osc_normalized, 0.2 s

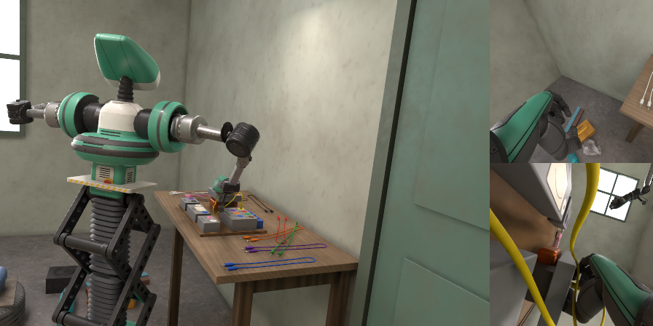R 391 -318 111, 92 -11 -37, 16 98 10, 8, tips 17 30 106, 18 63 108, 7 44 74, -10 41 65, -21 39 59. L 429 353 278, 8 -29 -95, -97 -25 0, 10, tips 18 -29 106, 18 -64 108, 6 -43 74, -10 -40 66, -21 -39 60. Base. Camera -1290 -940 545, 94 31 -16, 32 -94 9

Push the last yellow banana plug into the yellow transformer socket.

[-0.002, -0.001, 0.065, 0.000, 0.000, 0.000, 0.79, 0.000, 0.000, 0.000, 0.000, 0.000, 0.000, -0.006, -0.001, 0.002, 0.000, -0.006, 0.005, 0.000, 0.000, 0.000, 0.000, 0.000, 0.000, 0.000, 0.000, 0.000, 0.79, 0.000, 0.000, 0.000, 0.000, 0.000, 0.000, 0.000, 0.000, 0.000, 0.000, 0.000, 0.000, 0.000, 0.000, 0.000, 0.000, 0.000, 0.000]
